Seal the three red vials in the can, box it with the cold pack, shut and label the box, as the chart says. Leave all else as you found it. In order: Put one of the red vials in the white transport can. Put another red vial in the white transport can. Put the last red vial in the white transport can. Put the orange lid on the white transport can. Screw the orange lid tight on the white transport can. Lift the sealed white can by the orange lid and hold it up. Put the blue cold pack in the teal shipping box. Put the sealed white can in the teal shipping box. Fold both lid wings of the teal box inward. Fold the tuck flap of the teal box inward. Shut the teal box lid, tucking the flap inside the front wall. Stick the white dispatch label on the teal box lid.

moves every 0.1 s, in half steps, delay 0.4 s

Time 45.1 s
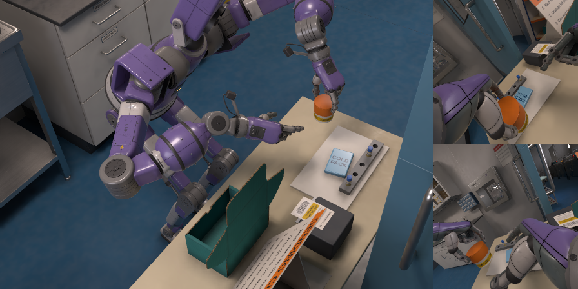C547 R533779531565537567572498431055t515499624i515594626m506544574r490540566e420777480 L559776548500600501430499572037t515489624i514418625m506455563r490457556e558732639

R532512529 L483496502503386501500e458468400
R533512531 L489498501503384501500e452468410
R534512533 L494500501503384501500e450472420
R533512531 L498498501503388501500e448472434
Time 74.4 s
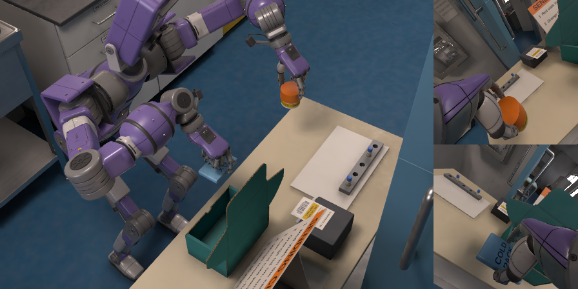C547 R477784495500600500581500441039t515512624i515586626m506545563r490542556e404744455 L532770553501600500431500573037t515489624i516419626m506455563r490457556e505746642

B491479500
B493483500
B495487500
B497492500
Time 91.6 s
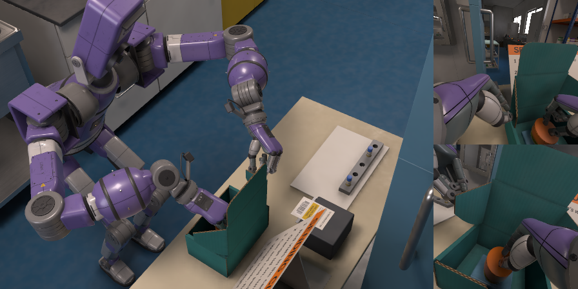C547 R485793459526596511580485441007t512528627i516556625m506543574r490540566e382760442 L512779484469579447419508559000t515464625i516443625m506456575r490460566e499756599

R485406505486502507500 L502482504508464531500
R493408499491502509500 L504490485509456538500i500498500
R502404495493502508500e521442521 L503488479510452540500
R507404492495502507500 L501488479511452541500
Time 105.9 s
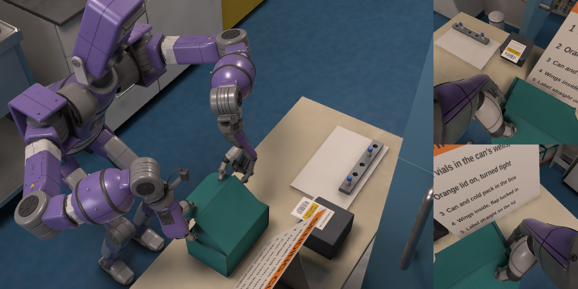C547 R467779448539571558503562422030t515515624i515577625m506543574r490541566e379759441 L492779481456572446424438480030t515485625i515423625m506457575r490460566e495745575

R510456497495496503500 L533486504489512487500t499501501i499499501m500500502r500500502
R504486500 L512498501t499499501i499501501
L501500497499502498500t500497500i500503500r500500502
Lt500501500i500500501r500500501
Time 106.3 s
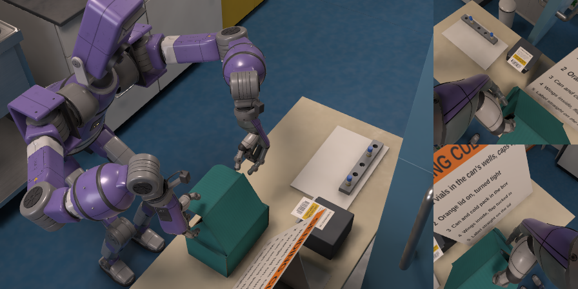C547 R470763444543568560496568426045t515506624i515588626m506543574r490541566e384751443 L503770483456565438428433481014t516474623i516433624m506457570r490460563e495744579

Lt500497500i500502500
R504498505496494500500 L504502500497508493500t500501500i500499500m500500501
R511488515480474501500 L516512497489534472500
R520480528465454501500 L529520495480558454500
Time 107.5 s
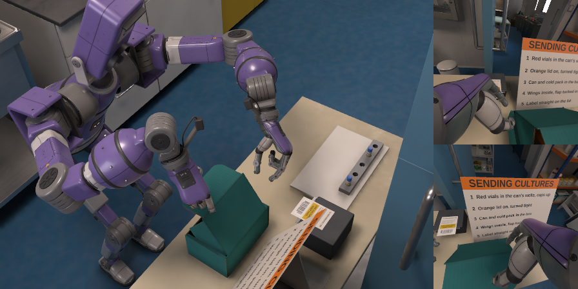C547 R477757454509594532549524416046t515505624i515588625m506543574r490541566e394743448 L515779481461581456423498564015t515474624i516432625m506457574r490460566e499757589

R518536529474464501500e504506500 L503558474488536470500
R510524517483476501500 L487566468494514487500
R504508509491490500500 L477562467
R502504504 L476554469500500500500
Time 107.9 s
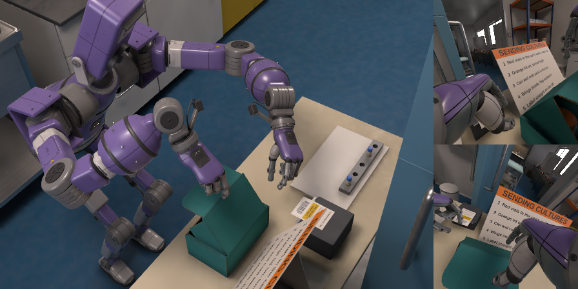C547 R481762461500600506576503435046t515505624i515588625m506543574r490541566e397743450 L521787478473586457463532587015t515474624i516432625m506457574r490460566e498768587

L480538476
R499500498502500499500 L483522484
L491510491
L496504497
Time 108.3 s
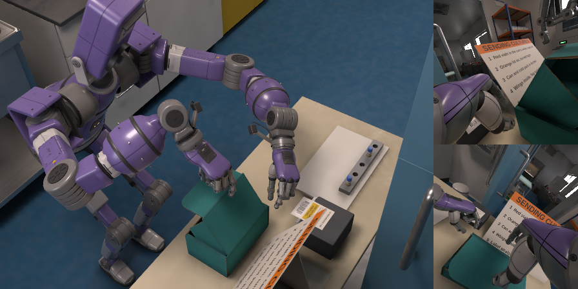C547 R482764463500600499580500440046t515505624i515588625m506543574r490541566e398743450 L517799471473586457467533588015t515474624i516432625m506457574r490460566e497776582

hold
hold
R495520504t500499500i500501500 L495500507
R493536508 L490500511
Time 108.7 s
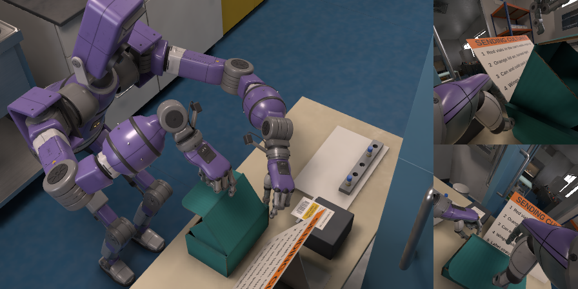C547 R482764463500600500580500440046t515505624i515588625m506543574r490541566e397743449 L515801469474586457467533588015t515474624i516432625m506457574r490460566e496777581

R494536505 L489500510
R498526501 Le503492510
R501526497 L496500502
R504530498496498497500t500501500
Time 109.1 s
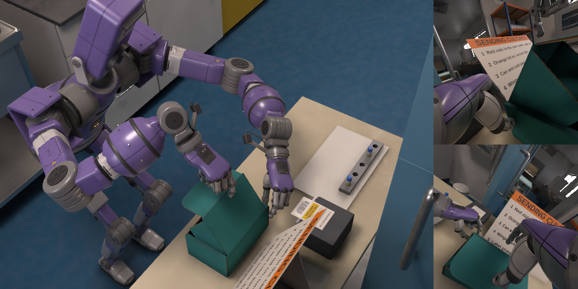C547 R481769464500600500580500440047t515504624i515589626m506543574r490541566e396745449 L514801471474586457467533588015t515474624i516432625m506457574r490460566e496777583

R502530499487500482500i500499500 L500500500
R501526497475500466500t500503500i500498500
R497526499468500456500
R495528503462500449500t500509500i500492500m500500498r500500498e457540480
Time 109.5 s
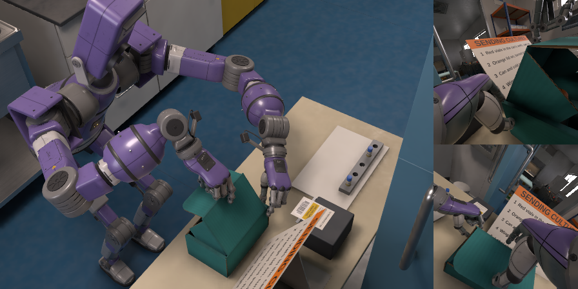C547 R481774464501600499581499441047t515504624i515589625m506543574r490541566e396749447 L513801471474586457467533588015t515474624i516432625m506457574r490460566e497776584

R495528504463500451500t500516500i501486500m500500497r500500497e466542485
R497526504468500456500t500516499i501486499m500500497e478544491
R499522503475500466500t500510499i501492499m500500497r500500497
R499518503480500472500i500494499m500500497r500500497 Li499501500
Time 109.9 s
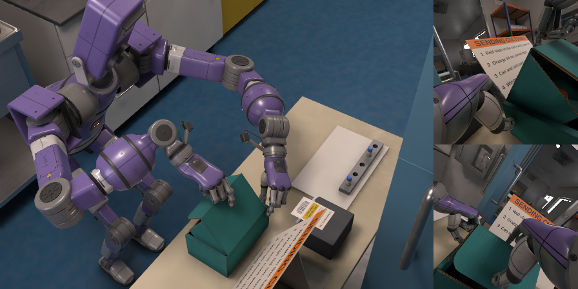C547 R482779463530593477575463445044t516506624i515586626m506543574r490541566e388756444 L513801471474586457467533588015t515474624i516432625m506457574r490460566e497776584

R495518504485500478500t500505500i500494500m500500497
R492520506488500484500t501504500i500496500
R488524508490500489500t500501500i500499500m500500501r500500501 Li500502500
R486526509495500494500t500499500i500501500m500500502
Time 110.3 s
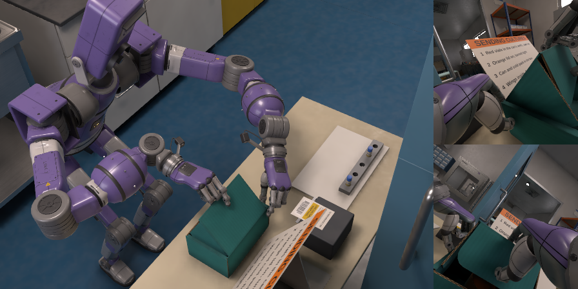C547 R482783463554574460559432456028t515517624i515576625m506544569r490541561e385764442 L513801471474586457467533588015t515474624i515432625m506457574r490460566e497776584

R492518506t500498500
Ri501499500
hold
Li500502500
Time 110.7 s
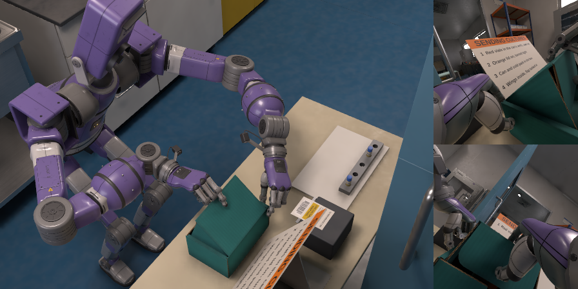C547 R479787465560567456554426460030t515516624i515579625m506543569r490541562e383770442 L513801471474586457467533588014t515474624i515432625m506457574r490460566e497776584

hold
hold
R496500502513500518500t501497500i500502500e498478496 Lt500504500i500497500
R493500503526498536500t501496500i500502499 L503498501
R491502504531498543500i500502499 L514488511i501496500
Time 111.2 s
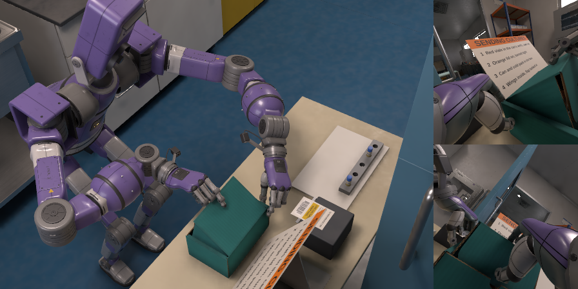C547 R479787465559567456554426460031t514515624i515579625m506543570r490541562e383770442 L513801471474586457467533588014t515474624i515433626m506457574r490460566e497776584

R490510507531500543500t500499500e506462499 L529476519500498500500t500497501i500502500
R491518509527500538500t499501500i500497500 L538470524501492497500t500496500i500506499m500500499
R494520505523500533500t500501500 L537470522504488494500t501486497i501516496m500500497r500499498
R496522502519500526500t500501500i501496501 L528476513506478488500t500498499i500503499m500499500r500499500
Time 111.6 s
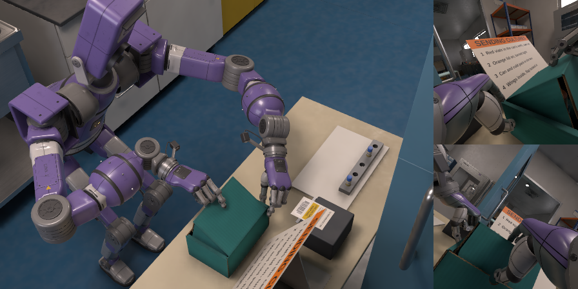C547 R478788466544584468568446451037t515512624i515584625m506543570r490541562e383765442 L514800472474586457467533588019t515478624i515430626m506457574r490460566e497776584

R498522501517500521500 L521480501507470483500t500501501i500497501m500500501
R500522500511500515500i501496501 L514486498507466483500i499492502r500500501
R500518500507500510500 L513486496507464481500t500503501
R500512500 L515488495508464480500
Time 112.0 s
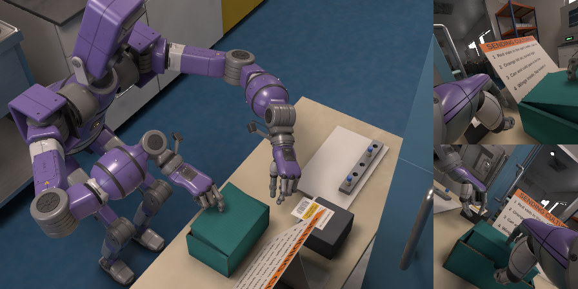C547 R475793468520597485578475443036t515512624i515583625m506543570r490541562e386761443 L522794476484589457458533584007t515469623i516439624m506456573r490459565e498771588

R500502500t500502501i500496500m500500505r500499504 L515488495509464482500
R500480500501500502500t500508501i499492500 L515488495507464483500
R500458496501496502500t500511500i499488500 L515488495508464480500
R500452478500478504500t500511500i499489500e475474494 L513488496507468481500
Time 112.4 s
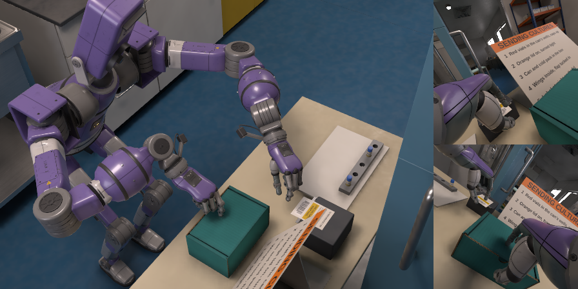C547 R475796468515598489580482442035t515513624i516581626m506543570r490541562e387761443 L527791476508592461442535573014t515474624i515433625m506457574r490459566e499765587

R497462457501460506500t500504499i500494499m500500499e447480487 L511490495507474486500
R496474444501448506500t501514497i502485496m500500497r500501498 L506494495506480488500
R496484440501444506500t500502500i500498500m500501500r500501500 L505496497503486492500
R497490442501444506500t501506499i501493499m500501500
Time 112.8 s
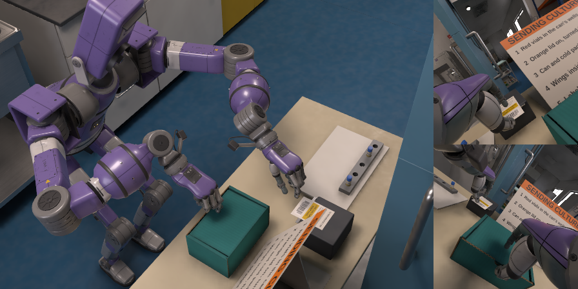C547 R475789466513599491584484447020t515522625i515571626m506543574r490540566e385758443 L530789475526592469431540561014t515474624i515433625m506457574r490459566e498763581

R497488442501442506500t501514496i502487496m500500498r500500498 L503500501502498499500
R496490440499442507500t499497501i499504501m500500501r500500501
R496492440499444507500
R497490442499442507500t499489503
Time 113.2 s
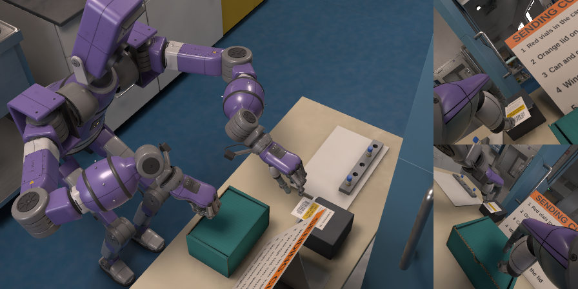C547 R474785453510599497599490489008t516530623i516562624m506544573r490541565e375758440 L532788475534590474427543554014t515474624i515433625m506457574r490459566e497762577

R497490444499442507500
R498492450499450507500i500501500
R497492457499458507500
R499494470498468505500
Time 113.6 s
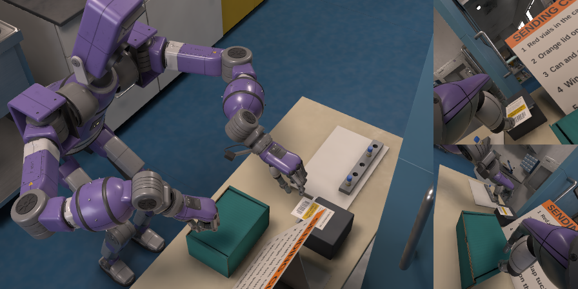C547 R473783442506600500596495526012t515528624i515566626m506544574r490541566e378759441 L532788475534591475427542554014t515474624i515433625m506457574r490459566e497762576

R499496480499478503500
R499498489
R498500496498498501500
R499500498
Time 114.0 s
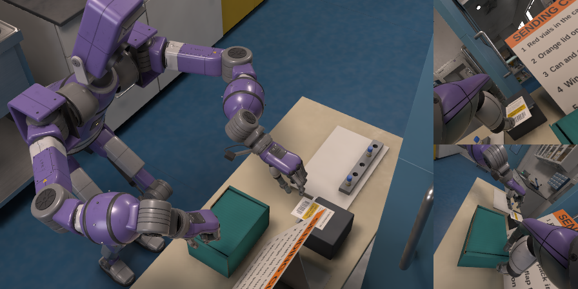C547 R472781433501600501583498555014t515526625i515567626m506544574r490541566e390756444 L532788475534591475427542554014t515474624i515433625m506457574r490459566e497762576

hold
hold
hold
hold
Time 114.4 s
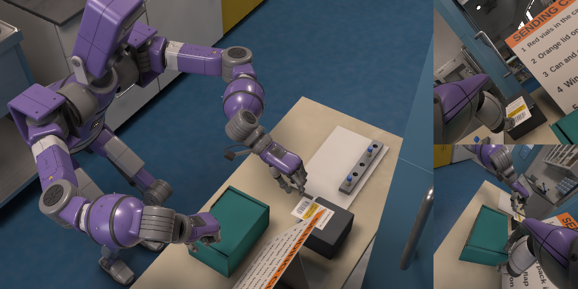C547 R472781432501600500581499559014t515526625i515567626m506544574r490541566e392756445 L532788475534591475427542554014t515474624i515433625m506457574r490459566e497762576

L499500498
L499502498
hold
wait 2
L496516502493498490500
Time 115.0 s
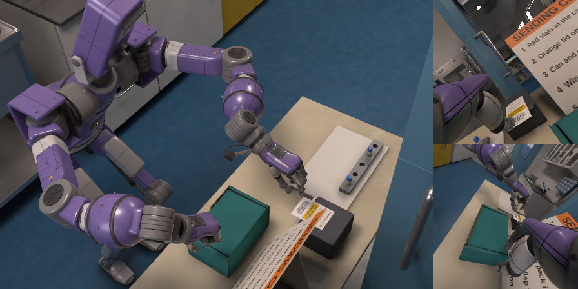C547 R472781432501600500581499559014t515526625i515567626m506544574r490541566e392756445 L532788475534591475427542554014t515474624i515433625m506457574r490459566e496762576

L495534504486498480500
L495548504481498474500e503548525
L499552503477500471500e500554518
L503546496481500474500e495550509
L511534490486500480500
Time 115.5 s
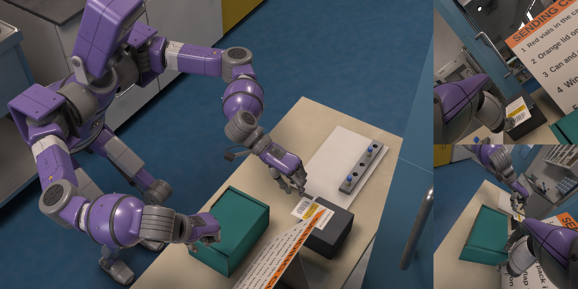C547 R472781432501600500581499559014t515526625i515567626m506544574r490541566e392756445 L531791475541587471430550551014t515474624i515433625m506457574r490459566e497766578

L516518488493500490500
L518510487t500497500i500502500
L512500492t500495500i500504500
Li500504500
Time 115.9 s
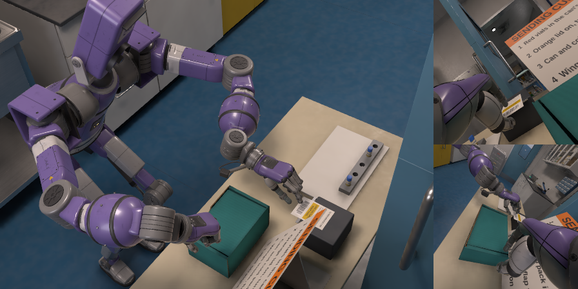C547 R472781432501600500581499559014t515526625i515567626m506544574r490541566e392756445 L533800474555573460441568543014t515474624i515433625m506457574r490459566e496776580

Lt500496500i500505500
Lt500496500i501505500
Lt500496500i501505500
Lt500496500i501505500
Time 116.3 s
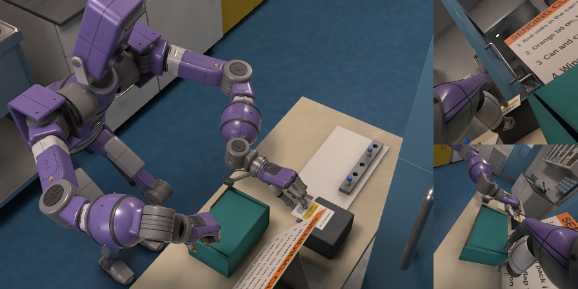C547 R472781432501600500581499559014t515526625i515567626m506544574r490541566e392756445 L535801472556572460442569542010t515471624i515435625m506457574r490459566e496777578

Lt500496500i500505500
Lt500496500i500503500
Lt500499499
Lt500495498i501506498m500500499r500500499
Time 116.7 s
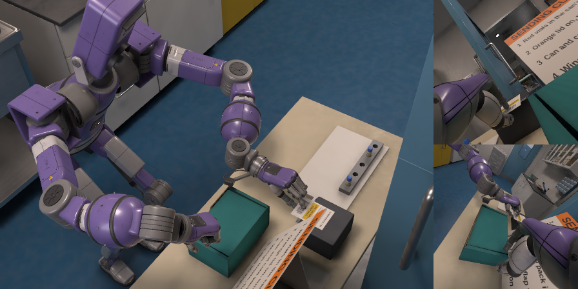C547 R472781432501600500581499559014t515526625i515567626m506544574r490541566e392756445 L535801472556572460442569542002t515466624i516441626m506457574r490459566e496777578

Lt501491497i502510496m500500497r500500497
Lt501490497i502512496
Li502511496m500500497r500500497
L501502497t500491497m500500497r500500497
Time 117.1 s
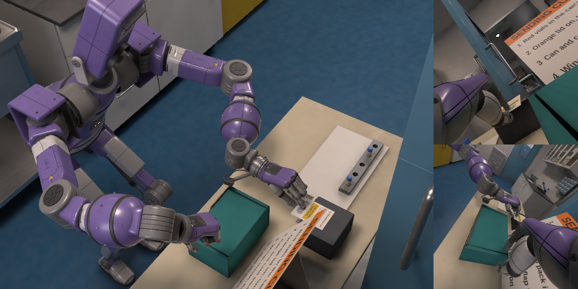C547 R472781432501600500581499559014t515526625i515567626m506544574r490541566e392756445 L535800472556572460442569542000t515464624i516442626m506457574r490459566e496777578

L501490497m500500497
L503476496m500500497r500500497
L508464494i501510496m500500497r500499497
L511452490m500500497e503470492
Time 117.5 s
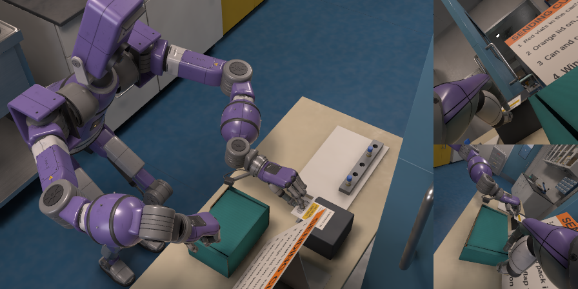C547 R472781432501600500581499559014t515526625i515567626m506544574r490541566e392756445 L535800472556572460442569542000t516462623i517444625m506457571r490459562e496777578

L516440488i501507497m500500497r500499497e503462492
L519432484e500464487
L515420486t501494498m500499497r500499498e499458485
L502418490e499454489
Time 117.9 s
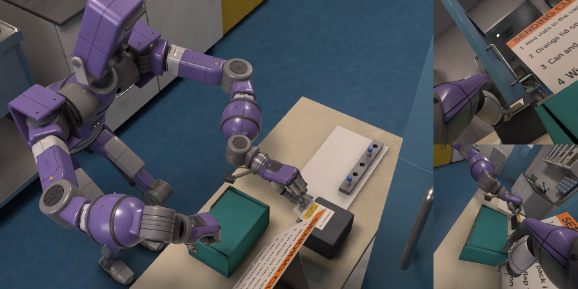C547 R472781432501600500581499559014t515526625i515567626m506544574r490541566e392756445 L537794471556572460441569542000t515459623i517448624m506456567r490459559e496773577

L465436501e502466504
L426466513e503484512
L407486518e503494510
L402496514498498501500e499498498
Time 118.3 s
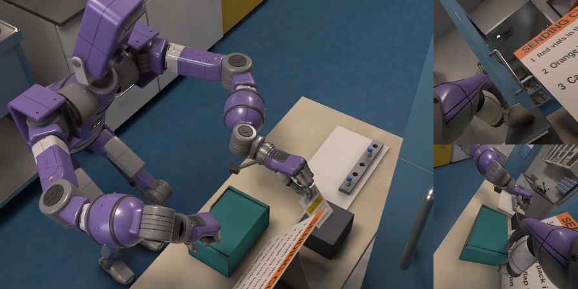C547 R472781432501600500581499559014t515526625i515567626m506544574r490541566e392756445 L540779468556572460441569542000t515459623i517448624m507456564r490458556e496764574

L398504500e493502477
L400506486496496502500e486504453
Re497494499 L402506471496494502500e478504435
R500500500 L409504462495492503500e470504423
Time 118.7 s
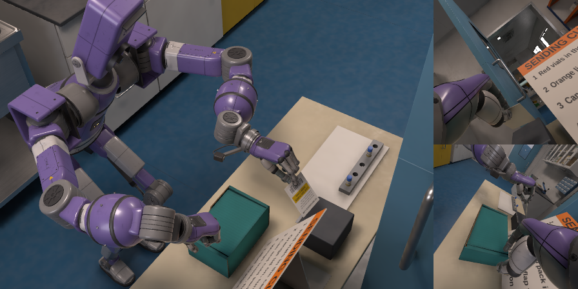C547 R472781432501600500581499559014t515526625i515567626m506544574r490541566e392756445 L524772471556572459442569542000t515459623i517448624m507455563r490457556e496762575

L412502456495494503500e461502419
L425504458496494502500e462504430
L442502466496496502500e466502443
L463506478496496502500t502494498e479504466
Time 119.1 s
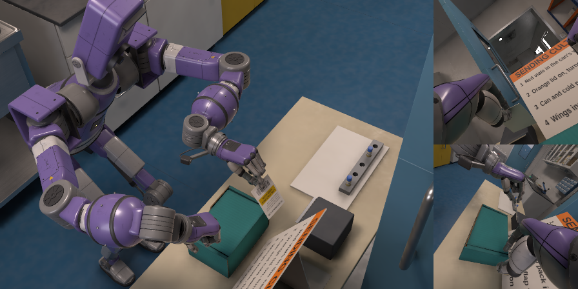C547 R472781432501600500581499559014t515526625i515567626m506544574r490541566e392755445 L503773467557571459440570538000t515459623i517448624m507455563r490457556e492762563

L482502491
hold
L500498500
hold
